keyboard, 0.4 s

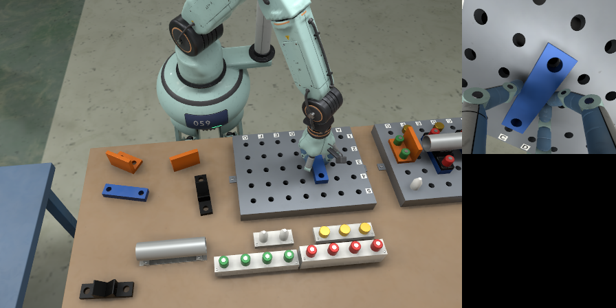R 218 902 620, 7 100 1, -99 8 -8, 27, tips 0 -31 147, 8 15 141, -7 15 141. Base. Camera 961, -2 81 59, 100 3 0

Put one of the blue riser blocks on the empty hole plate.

> f4 x2 thumb 0 -27 12 index 9 17 8 middle -10 17 8
